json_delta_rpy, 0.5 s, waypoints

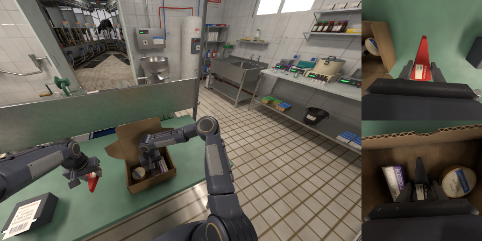R 500 -57 864, 0 0 -100, 1 100 0, 54. L 495 215 985, 14 -1 -99, 5 100 0, 46. Base. Camera 52 -36 1543, 72 -34 -61, -42 -91 0

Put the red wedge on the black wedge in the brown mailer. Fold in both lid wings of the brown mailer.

{"right": {"position": {"x": 0.2, "y": -9.2, "z": 107.4}, "rotation": {"roll": 0.1, "pitch": -0.2, "yaw": -0.3}, "grip": 0.47}, "left": {"position": {"x": 2.6, "y": -83.0, "z": 2.6}, "rotation": {"roll": -0.3, "pitch": -0.1, "yaw": -2.8}, "grip": 0.40}, "base": {"forward": 0.2, "left": 0.4, "turn_left": 0.0}}
